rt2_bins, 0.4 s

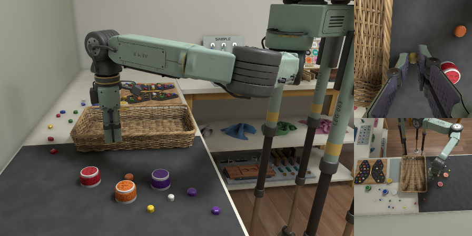R 757 -61 88, 0 0 -100, 17 99 0, 13. Base. Camera 868 635 437, -37 -84 -40, -92 40 0

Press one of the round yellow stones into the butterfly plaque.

0 97 74 144 128 127 124 254 128 128 128
